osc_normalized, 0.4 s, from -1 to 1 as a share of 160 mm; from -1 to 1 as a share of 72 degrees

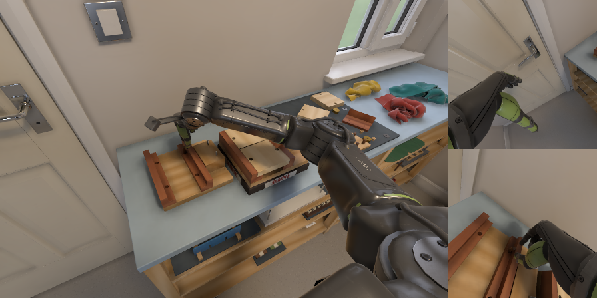R 581 -144 92, 8 -1 -100, 100 2 8, 9, tips 15 29 124, 15 64 125, 6 43 74, -10 40 66, -21 40 59. L 480 331 317, 0 -1 -100, -100 0 0, 96, tips 15 12 123, 21 -106 124, 4 -106 125, -13 -107 122, -28 -104 102. Base. Camera 97 -36 512, 65 -33 -69, -45 -89 0

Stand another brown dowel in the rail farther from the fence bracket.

[-0.173, -0.444, 0.223, -0.004, 0.000, -0.198, 0.81, 0.000, 0.000, 0.000, 0.000, 0.000, 0.000, 0.000, 0.000, 0.000, 0.000, 0.000, 0.000, 0.000, 0.000, 0.000, -0.002, -0.002, 0.002, 0.000, 0.000, 0.000, -1.00, 0.000, 0.000, 0.000, 0.000, 0.000, 0.000, 0.000, 0.000, 0.000, 0.000, 0.000, 0.000, 0.000, 0.000, 0.000, 0.000, 0.000, 0.000]
